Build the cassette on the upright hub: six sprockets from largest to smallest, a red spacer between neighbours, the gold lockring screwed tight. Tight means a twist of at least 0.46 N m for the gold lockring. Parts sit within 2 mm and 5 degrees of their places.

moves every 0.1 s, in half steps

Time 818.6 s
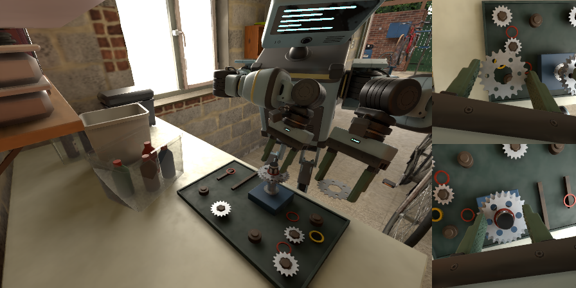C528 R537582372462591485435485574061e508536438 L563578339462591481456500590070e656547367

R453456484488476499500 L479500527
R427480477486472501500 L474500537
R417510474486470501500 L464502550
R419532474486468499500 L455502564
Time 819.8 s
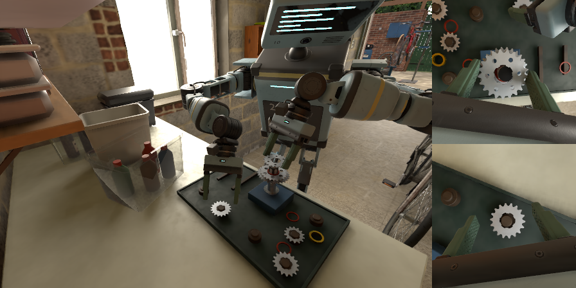C528 R497605360486581443403500523080e473552461 L539580373463591481456501590070e634546367

R500520498498498500500 L494510508
hold
L500502500
hold
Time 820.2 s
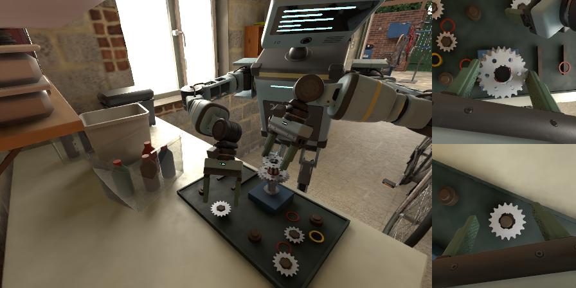C528 R497606360486580442403500523080e473554461 L539582373462591481456500590070e633547367

L500500500
L500500500
L500504500
L500508500
L500510500
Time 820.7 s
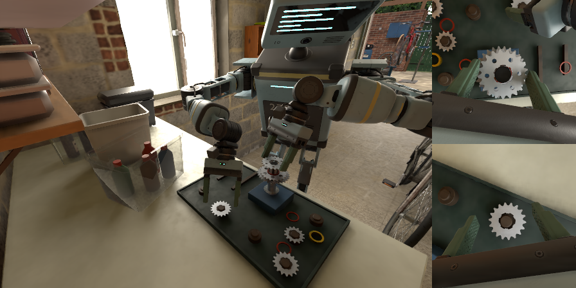C528 R497606360486580442403500523080e473554461 L539583373462591481456500590070e633548367

L500510500
L500510500
L500510500
L500510500
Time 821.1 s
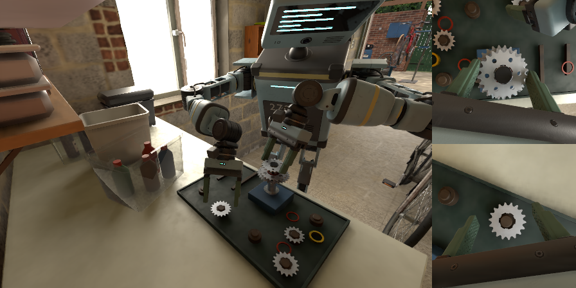C528 R497606360486580442403500523080e473554461 L539585373462591481456501590070e633549367

L500508500
L500510500
L500510500
L500508500
